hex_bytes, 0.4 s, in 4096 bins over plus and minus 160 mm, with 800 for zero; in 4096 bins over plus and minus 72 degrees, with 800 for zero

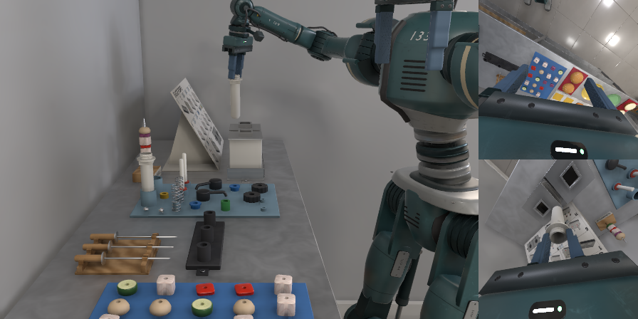R -14 156 1562, -11 99 7, -52 1 -86, 31. L 234 47 684, 0 100 0, 28 0 -96, 110. Base. Camera 1341, 0 27 96, 100 0 0

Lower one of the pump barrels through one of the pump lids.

877673879800800800C43800800800800800800000800800800
